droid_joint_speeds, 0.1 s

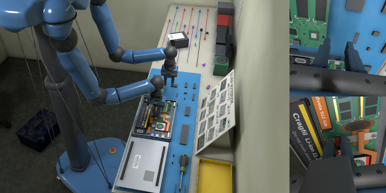R joints -31 9 87 0 -96 -59, 435 -4 38, 0 0 -100, 100 -1 0, 15. L joints 0 7 99 0 -106 -90, 476 214 91, 0 0 -100, 100 -1 0, 32. Torso joints 806. Base. Camera 618 -1194 1259, -15 73 -67, 98 19 -1

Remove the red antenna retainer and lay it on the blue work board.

[0.00, 0.00, 0.02, 0.00, -0.02, 0.00, 0.91, 0.00, 0.00, 0.00, 0.00, 0.00, 0.00, 0.65, 0.000, 0.000, 0.000, 0.00]
